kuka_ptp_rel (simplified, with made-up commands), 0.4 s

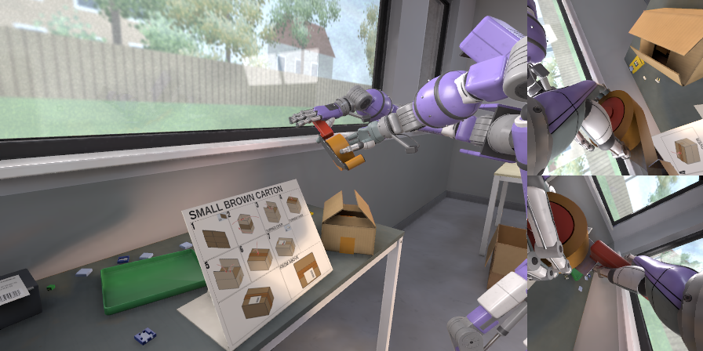R joints 129 55 -85 97 63 -48 3, 669 -227 393, 56 -22 -80, 69 65 31, 66, tips 74 65 102, 27 142 99, 4 150 105, -17 139 103. L joints 148 18 -115 107 41 -32 7, 582 -106 353, 90 -4 -44, 11 98 15, 96, tips 12 6 123, 23 -112 118, 6 -110 124, -11 -108 121. Torso joints 406. Base. Camera 816 808 477, 1 -98 -22, -100 -1 2

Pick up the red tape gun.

R: PTP_REL {A1 -0.01, A2 -0.05, A3 -0.01, A4 -0.06, A5 0.00, A6 0.01, A7 0.00}
R: GRIP(0.0)
R: SET_thumb({thumb_x -12.5, thumb_y -29.9, thumb_z 24.6})
R: SET_index({index_x -6.5, index_y -100.7, index_z -21.8})
R: SET_middle({middle_x 0.9, middle_y -106.0, middle_z -16.0})
R: SET_ring({ring_x 6.0, ring_y -92.1, ring_z -3.8})
L: GRIP(86.5)
L: SET_thumb({thumb_x 4.6, thumb_y -6.6, thumb_z -0.5})
L: SET_index({index_x 1.6, index_y -1.2, index_z 0.0})
L: SET_middle({middle_x -0.4, middle_y -9.0, middle_z -0.5})
L: SET_ring({ring_x -1.6, ring_y -2.1, ring_z -1.2})
